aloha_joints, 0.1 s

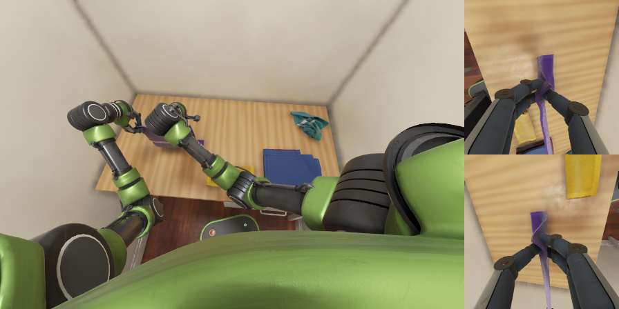R joints -44 25 100 -42 -92 -135, 548 95 1114, 18 -5 -98, -95 25 -19, 0, tips 0 -5 146, 12 4 146, -12 5 147. L joints 16 17 113 30 -87 147, 601 295 1114, 19 -5 -98, 87 -45 19, 0, tips 0 4 146, 12 -6 147, -12 -6 147. Torso joints 737. Base. Head -12 64. Camera 95 -11 1722, 43 -9 -90, -21 -98 0
[0.272, 0.289, 1.977, 0.530, -1.518, 2.566, 0.00, 0.000, 0.004, 0.146, 0.012, -0.006, 0.147, -0.012, -0.006, 0.147, -0.766, 0.437, 1.745, -0.730, -1.601, -2.363, 0.00, 0.000, -0.005, 0.146, 0.012, 0.004, 0.146, -0.012, 0.005, 0.147, 0.737, 0.000, 0.000, 0.000, -0.211, 1.116]

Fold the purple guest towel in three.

[0.296, 0.224, 1.999, 0.534, -1.522, 2.536, 0.00, 0.000, -0.027, 0.125, 0.012, 0.020, 0.132, -0.012, 0.019, 0.133, -0.797, 0.389, 1.753, -0.721, -1.614, -2.318, 0.00, 0.000, 0.026, 0.125, 0.012, -0.020, 0.133, -0.012, -0.020, 0.132, 0.737, 0.000, 0.000, 0.000, -0.210, 1.116]
